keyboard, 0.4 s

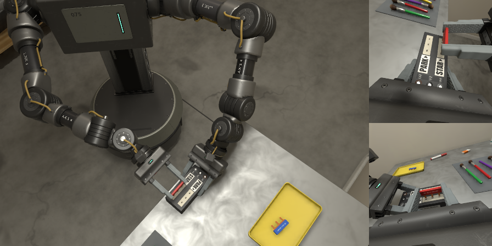R -56 955 282, 73 27 -62, -65 0 -76, 51. L -9 1007 308, -51 62 -59, -76 0 65, 65. Camera 1026, -3 89 46, 100 3 0

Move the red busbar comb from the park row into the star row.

R> r1 w2 x10 L> x10
